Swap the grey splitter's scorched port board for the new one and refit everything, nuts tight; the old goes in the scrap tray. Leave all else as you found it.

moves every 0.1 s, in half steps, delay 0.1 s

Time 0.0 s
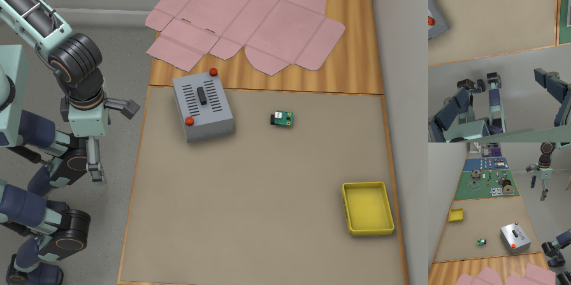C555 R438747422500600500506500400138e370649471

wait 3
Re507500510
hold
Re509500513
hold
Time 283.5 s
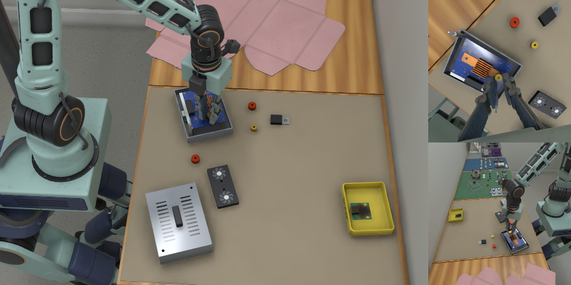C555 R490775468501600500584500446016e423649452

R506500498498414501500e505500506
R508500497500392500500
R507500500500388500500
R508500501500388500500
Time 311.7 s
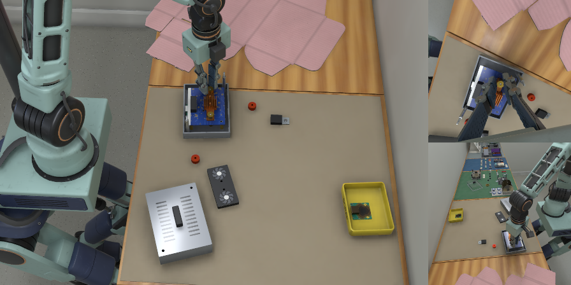C555 R489774491500600500589500545016e427651460

R508500501500612500509
R507500500500612500500
R508502497500612500500
R508502497500604500500
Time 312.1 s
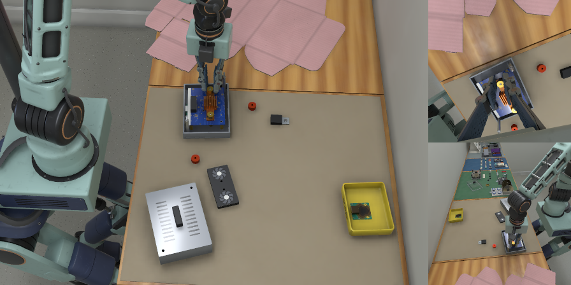C555 R491774491500600500593500463016e426652465

R503502498500570500500e493504518
R502500499500536500500
R500500500499514498500
R500500500500504500500
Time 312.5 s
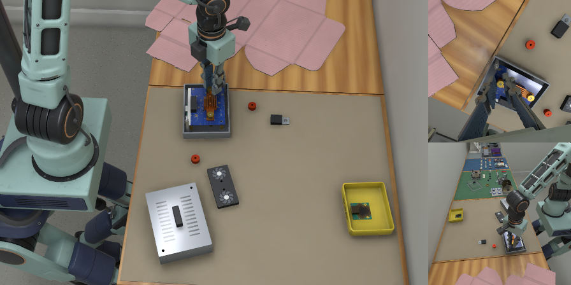C555 R492774491500600500567500426016e425652467

hold
R500500500500500500500
hold
hold
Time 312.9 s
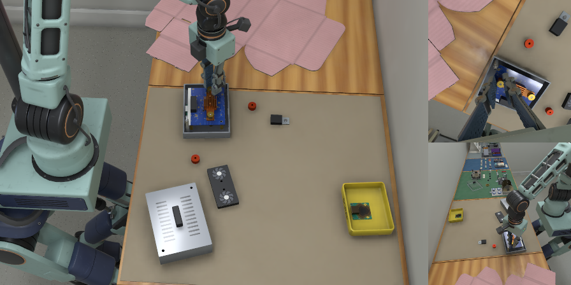C555 R492774491500600500567500425016e425652467

R497500502500454500510
R495500504500406500505
R494500502500390500500
R494500502500388500500
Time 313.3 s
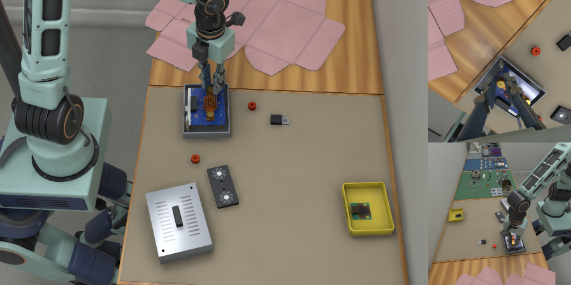C555 R491774491500600500592500461021e426652463

R493500500500388500500
R493500500500388500500e501498487
R493500498500390500500
R495500496500396500494
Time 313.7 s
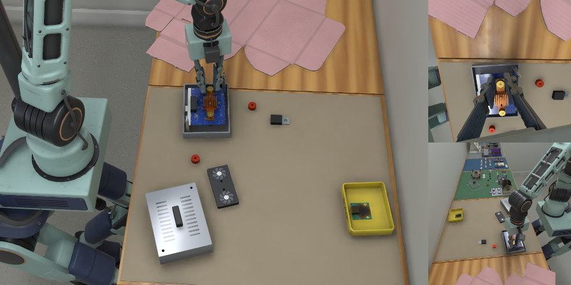C555 R489774491500600500591500542021e427651460

R496500495500426500500
hold
R501500502500532500500
R504500505500586500497
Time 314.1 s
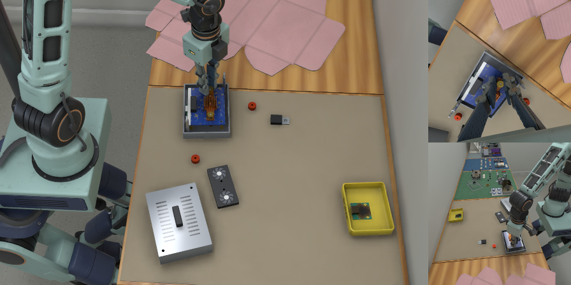C555 R489774491500600500567500574016e427651459

R506500505500608500500e495504521
R507500502500612500496e495504524
R508500501500612500509
R507500500500610500500
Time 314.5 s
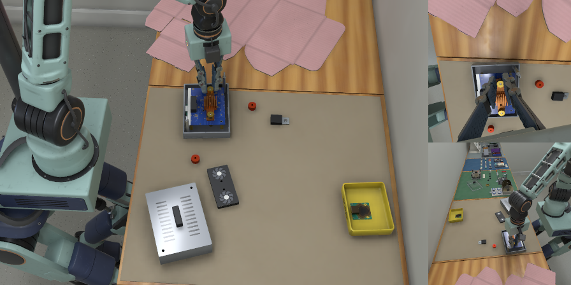C555 R490774491500600500600500504015e426651463

R506500498500612500500
R506500498502606499500e491506519
R505500496502574499500
R502500499500530500510
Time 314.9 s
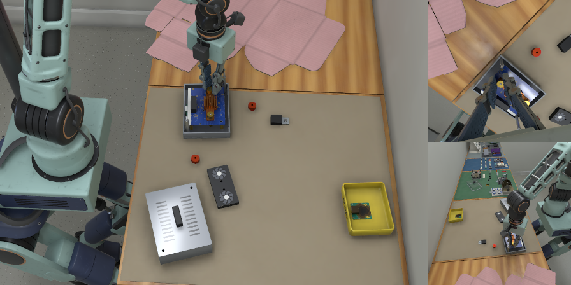C555 R491774491500600500571500429016e425652466

R498500501500468500505
R495500504500414500500
R494500502499392498500
R494500502499390498500
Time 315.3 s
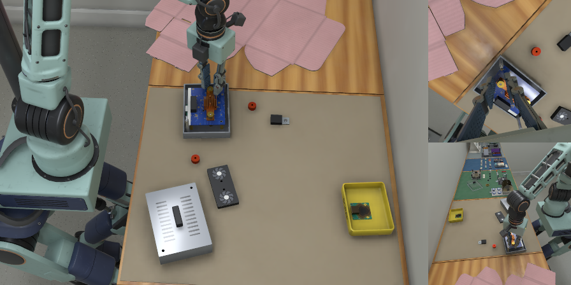C555 R491774491500600500596500471021e426652463

R493500500500388500500
R493500500500388500500e502496489
R493500498500388500500
R493500498500396500494
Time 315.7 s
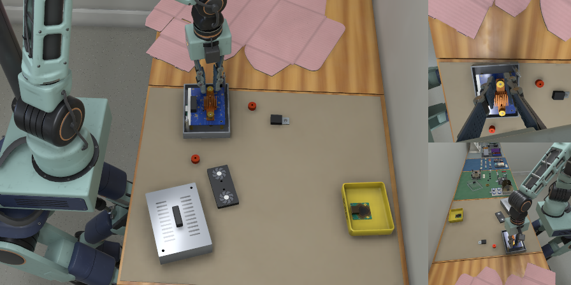C555 R489774491500600500590500543021e427651460

R496500495500428500500
hold
R501500502500532500500
R505500504500584500500
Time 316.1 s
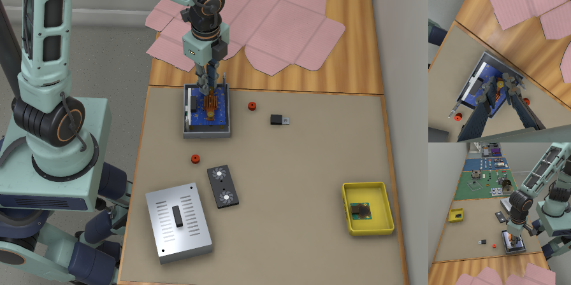C555 R489774491500600500572500569016e427650459

R505500504500608500500
R507500502500614500500e494506522
R508500501500612500500
R507500500500612500500
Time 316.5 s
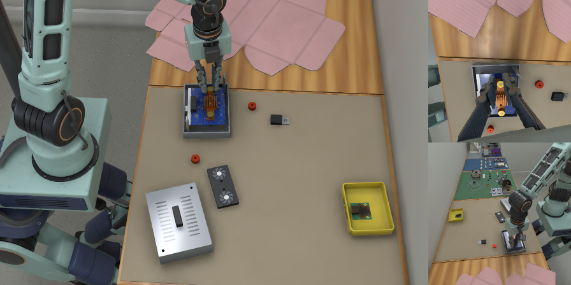C555 R490774491500600500600500504016e426651463

R508500497500612500500
R506500495500606500500e493504520
R505500496500574500500
R502500499500528500505
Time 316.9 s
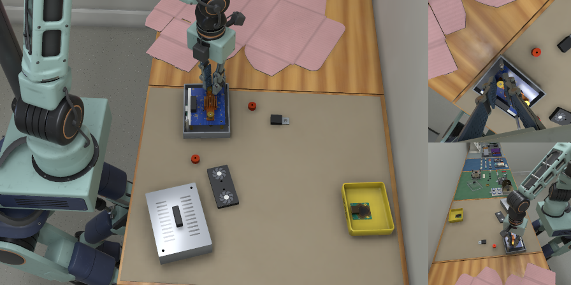C555 R492774491500600500571500429016e425652466

R498500501500466500500
R495500504500414500500
R492500503500392500500
R492500503500390500500
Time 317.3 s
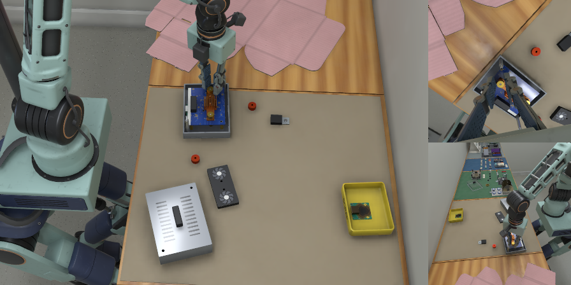C555 R491774491499600500592500461021e426652463

R493500500500388500500e499496486
R493500498500388500500
R493500498500388500500
R495500496502394499494
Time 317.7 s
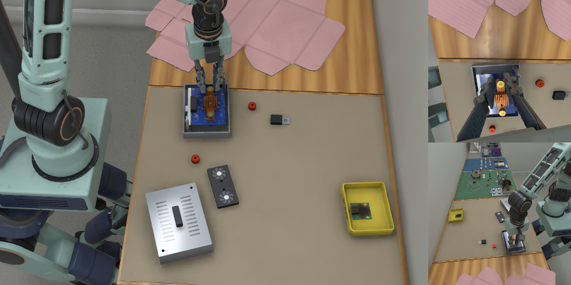C555 R489774491500600500590501543021e427651460

R496500498502428499500
R499500498500472500500
R501500502498532501500
R505500504500584500500
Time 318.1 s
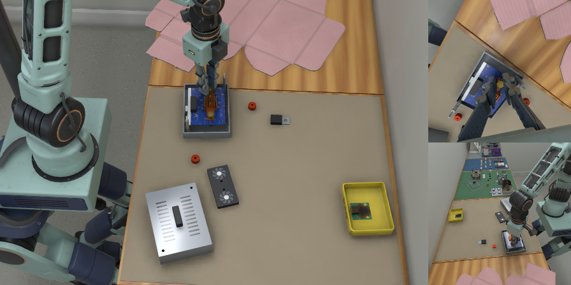C555 R489774491500600500567500574016e427651459

R505500504500608500500e494504519
R507500502500612500500
R508500501500612500500
R507500500500612500500
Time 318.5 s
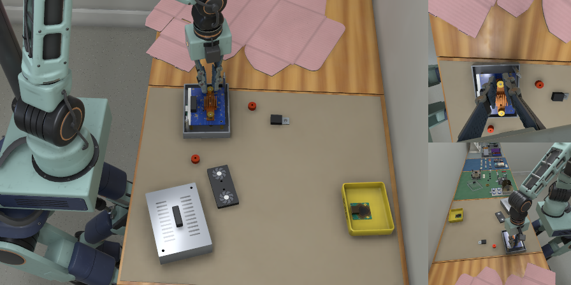C555 R490774491500600500600500504016e426652462

R508500497500612500500e493504520
R506500495500606500500e491504522
R503500498500572500500
R502500499500528500506
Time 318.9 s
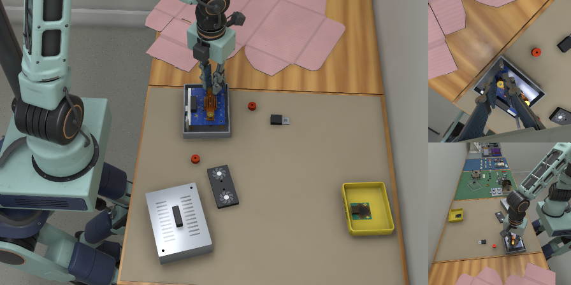C555 R492774491499600500574500432016e425652466

R498500501499466498500
R495500504499416498500
R492500503500392500500
R493500500500388500500
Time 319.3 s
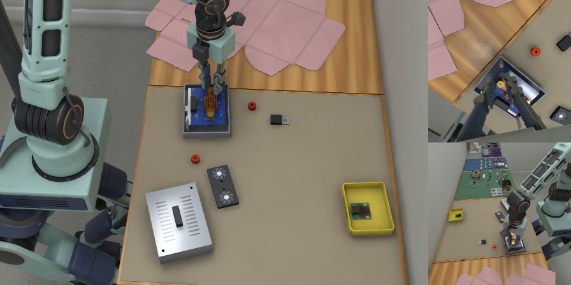C555 R491774491500600500592500461022e426652463

R493500500500388500500e502496486
R493500500500390500500
R493500498500390500500
R495500496500394500493
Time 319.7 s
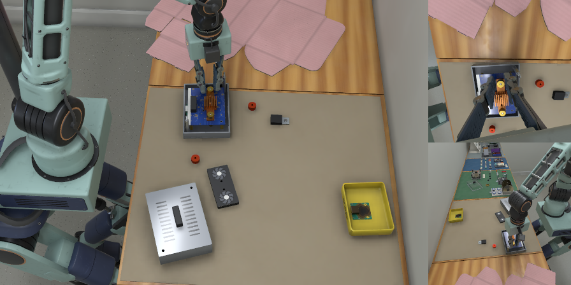C555 R489775491500600500586500552022e427651460

R496500498500426500500
hold
R501500502500534500500
R505500504500586500500e496504515
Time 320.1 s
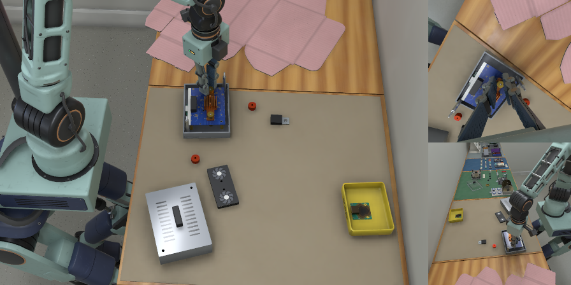C555 R489775491500600500567500574015e427651459

R507500502500608500500
R507500502500610500500
R507500500500612500500
R506500498500612500500e494504522
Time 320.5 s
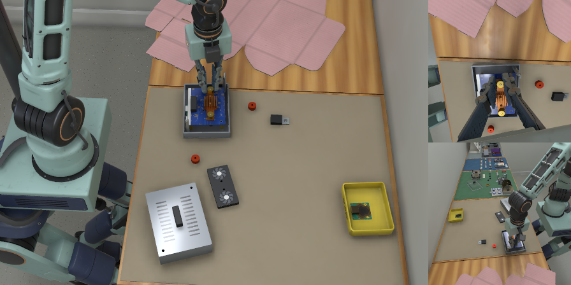C555 R490775491500600500600500494015e427651462

R508500497500612500500
R505500496500606500500
R503500498500572500500
R502500499500536500500
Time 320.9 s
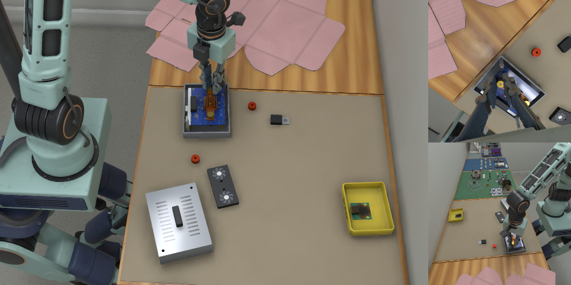C555 R492774491500600500574500432015e426652466

R500500500500514500500
hold
hold
hold
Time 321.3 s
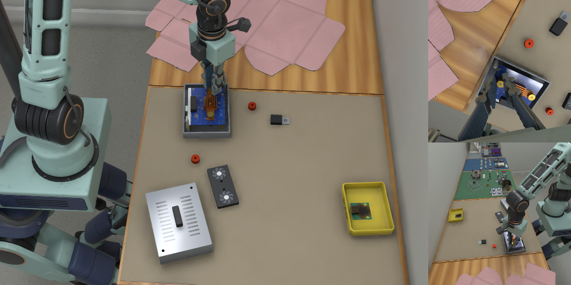C555 R492774491500600500566500425015e426652466

hold
hold
R498500501
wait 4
R497500502500454500506
R494500505500406500500
R492500503500388500500e502496486
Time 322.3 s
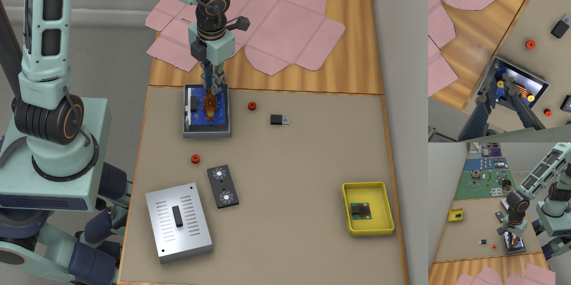C555 R491774491500600500582500443018e426652464

R494500502500388500500
R493500500500388500500
R493500498500388500500
R493500498500388500500
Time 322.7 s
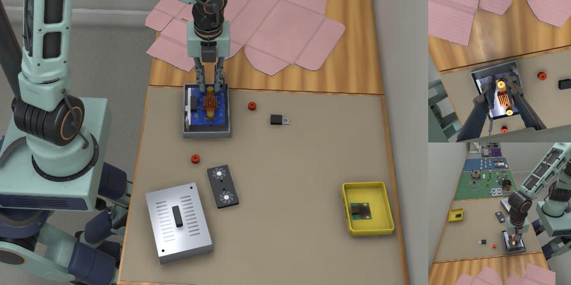C555 R489775491500600500597500523021e427651461

R495500496500394500493
R498500497500428500500
R499500498500472500500
R501500502500532500500
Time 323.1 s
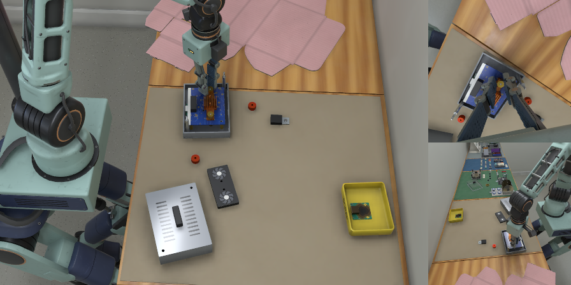C555 R489775491500600500565500576015e427650458

R504500505500584500500e495504516
R505500504500610500500
R507500502500612500500
R508500501502612499500
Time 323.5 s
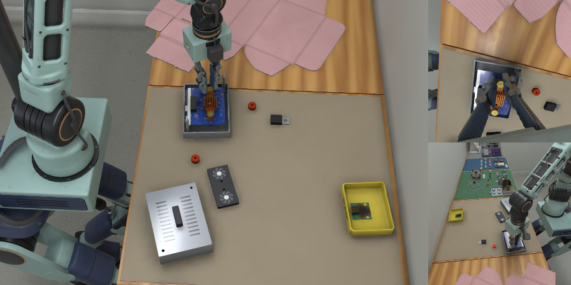C555 R489775491500600500597500525015e427651461

R507500500500612500500e493504520
R508500497500614500500
R506502498500606500500
R502502496500572500500
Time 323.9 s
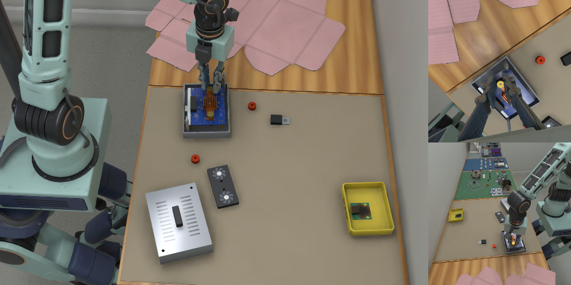C555 R491775491500600500578500437016e426652465

R502500499500528500505
R498500501500466500500
R495500504500416500500e502496489
R492500503500394500500
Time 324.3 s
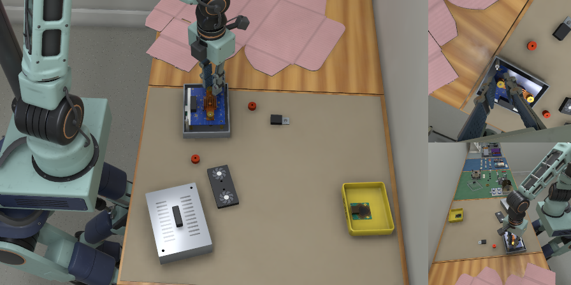C555 R491775491500600500587500451021e426652465

R492500503500388500500
R494500499500388500500
R493500498500388500500
R493500498502386499500
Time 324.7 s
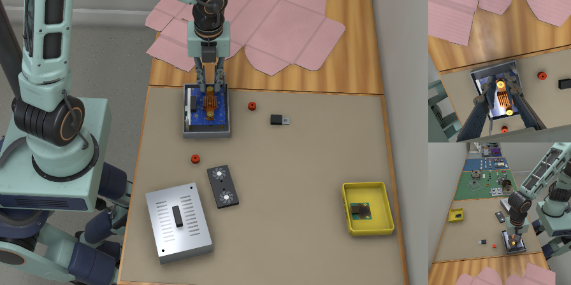C555 R490775491500600500598500522021e427651460

R493500498502394499494e497496490
R495500496500428500500
R497500500
R503500500500532500500
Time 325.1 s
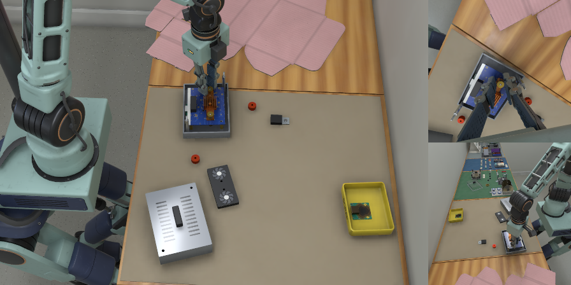C555 R488775491500600500565500576016e427650459

R505500504500584500500
R507500502500608500500
R507500502500612500500
R508500501500614500500
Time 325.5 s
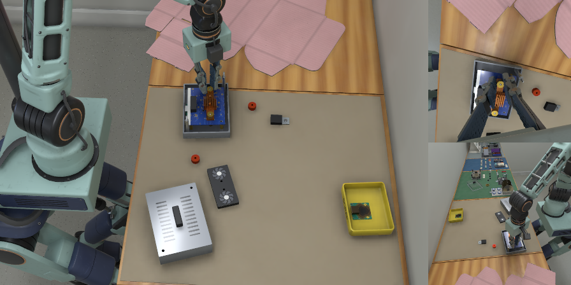C555 R489775491500600500597500526016e427651461

R507500500500614500500e494506522
R508500497500612500500
R506500498500604500500
R505500496500574500500
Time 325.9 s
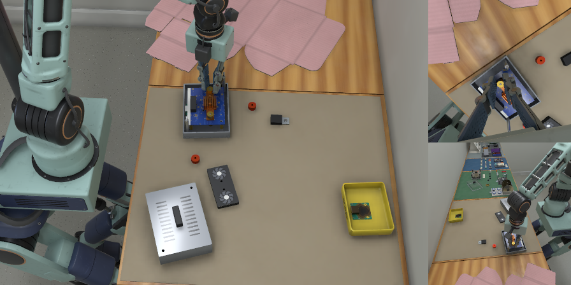C555 R491775491500600500579500438016e426652465

R502500499500530500505
R498500501500468500500
R495500504500416500500
R492500503500392500500e502496486
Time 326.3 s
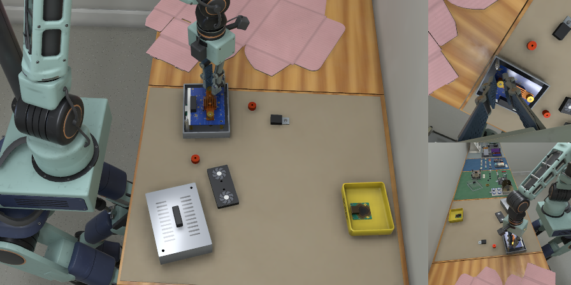C555 R491775491500600500582500443016e426652464

R492500503500388500500e501496487
R493500500500386500500e503496483
R493500498500388500500
R493500498500390500500
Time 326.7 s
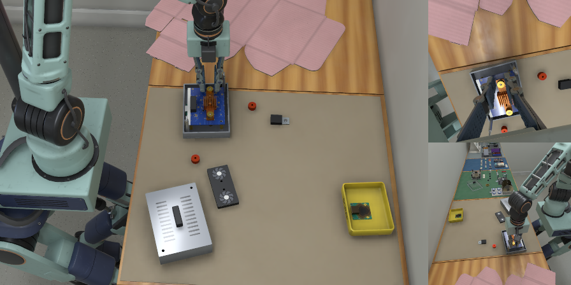C555 R489775491500600500597500523021e427651461

R495500496500394500494
R498500497500426500500
R499500498500464500500
R498500501500492500500
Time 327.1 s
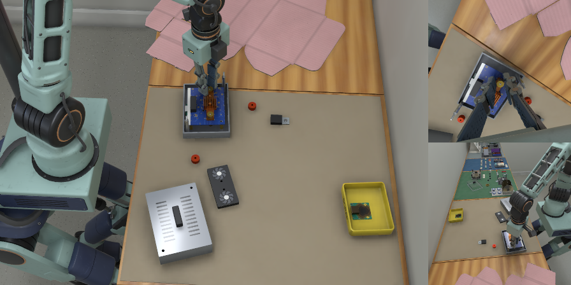C555 R489775491500600500563500578016e427650458

R500500500500508500497
R500500500500510500500
R500500500500508500496
R500500500500504500509
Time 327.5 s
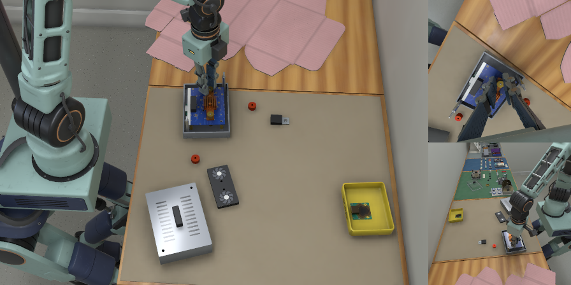C555 R488775491500600500567500574015e427650458

hold
hold
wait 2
R500504500500500500490
R500506500500506500500
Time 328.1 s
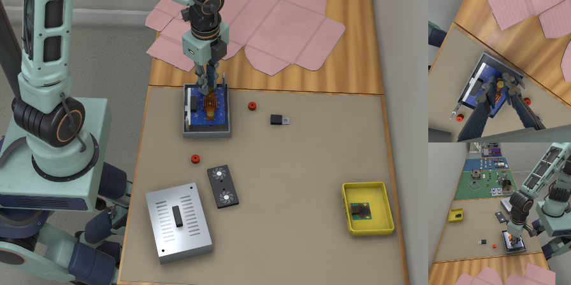C555 R488775491500600500567500574016e427651458

R501506502501536502500
R504506502501568502500e497504517
R505506504500584500500
R505506504500590500500
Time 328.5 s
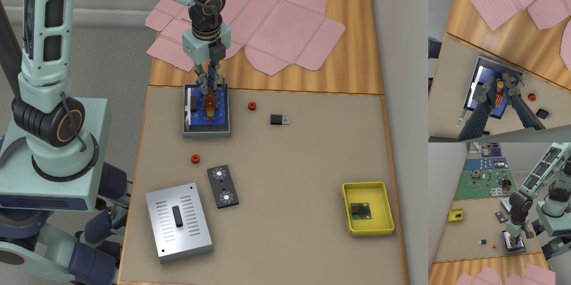C555 R489775491500600500591500541014e427651461

R506506501500590500500
R506506501500584500500
R503506500500554500500
R501504502500522500500
